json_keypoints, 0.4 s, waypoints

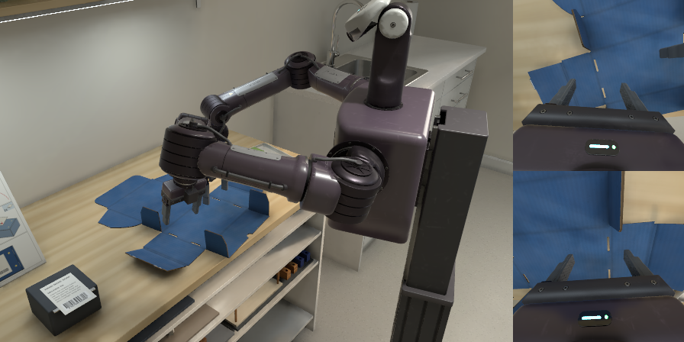R 545 -180 40, 0 3 -100, -15 -99 -3, 94. L 551 26 90, 22 -7 -97, -49 -87 -4, 84. Base. Camera -35 983 850, 31 -81 -49, -93 -36 1
{"right": {"points": [544.1, -183.1, 160.3, 553.0, -123.7, 41.9, 536.2, -236.1, 38.8]}, "left": {"points": [525.2, 35.1, 207.1, 525.6, -19.0, 88.1, 576.4, 71.6, 92.4]}, "base": [0.0, 0.0, 0.000]}

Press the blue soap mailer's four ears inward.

{"right": {"points": [537.8, -172.9, 134.7, 547.2, -108.9, 14.6, 527.8, -237.4, 14.9]}, "left": {"points": [437.0, 43.4, 221.5, 442.5, 9.3, 94.2, 528.6, 67.6, 129.7]}, "base": [0.2, 0.0, 0.000]}
